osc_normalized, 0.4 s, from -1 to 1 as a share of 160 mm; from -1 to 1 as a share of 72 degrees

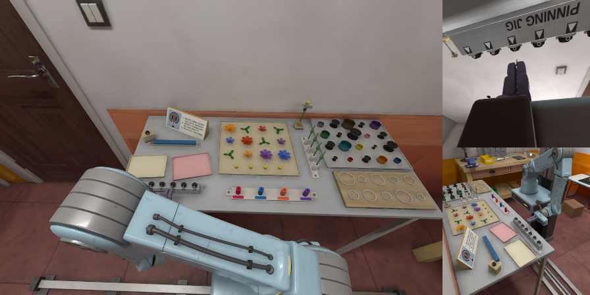R 324 374 69, 98 -6 -17, 6 100 1, 2. Base. Camera 16 186 698, 63 1 -77, 2 -100 0

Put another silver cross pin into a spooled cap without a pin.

[0.000, -0.006, -0.083, 0.000, 0.007, 0.007, 1.00, 0.000, 0.000, 0.000]
